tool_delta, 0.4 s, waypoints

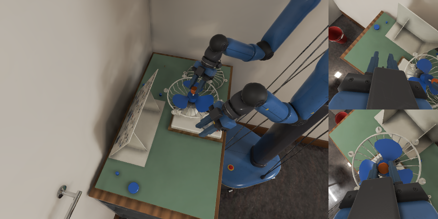R 143 722 616, -37 85 -37, -71 0 71, 31. L 140 659 361, -63 77 -14, -21 0 98, 28. Base. Camera 1806, 0 82 57, 100 0 0

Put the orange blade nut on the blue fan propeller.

R499500504500500500470 L500500500
